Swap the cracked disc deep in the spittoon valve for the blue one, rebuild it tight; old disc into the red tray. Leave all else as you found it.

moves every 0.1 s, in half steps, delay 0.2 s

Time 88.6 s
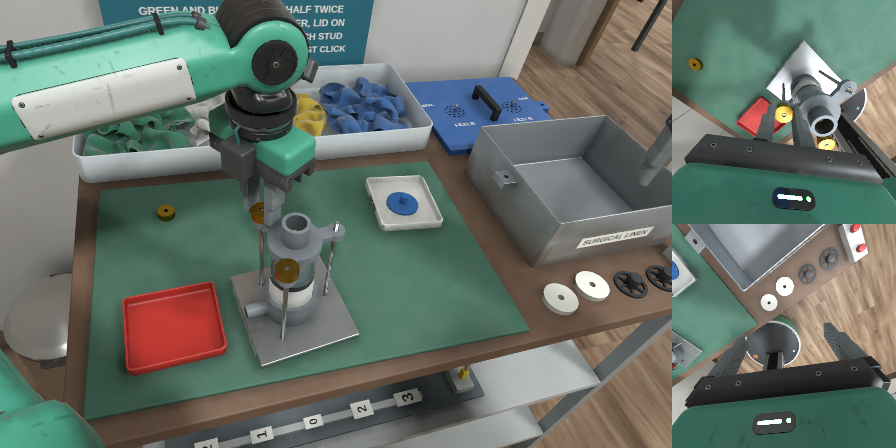C546 R616585359500600501599500487110e683551297 L489607353500600501590500456023e406566311

L498496499500384500500
L498496499500388500500
L498496499500388500500e500494500
L498496499499384502500
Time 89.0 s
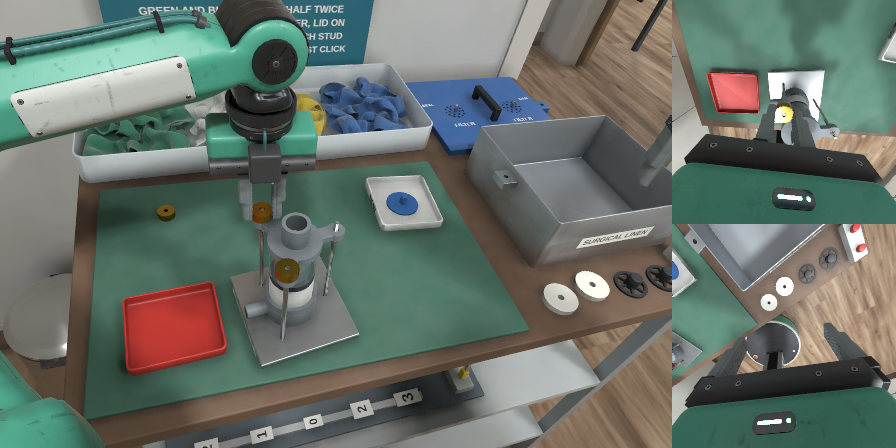C546 R616585359500600501599500487110e683551297 L489607353500600500592500538023e406565311

L498496499497386500500e502490501
L498496499497386500500
L498496499499386502500
L498496499499386502500
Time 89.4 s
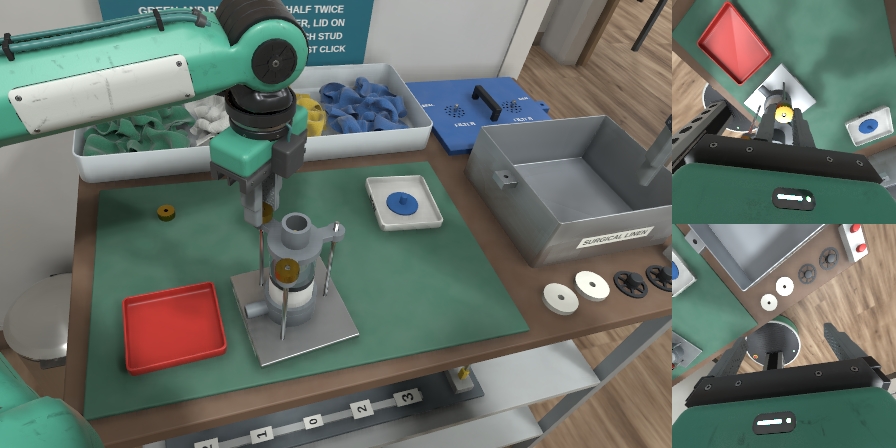C546 R616585359500600501599500487110e683551297 L489607353500600500531500595023e406564311

L498496499499384502500e502490501
L498496499499386502500
L498496499497388500500
L498496499497386500500
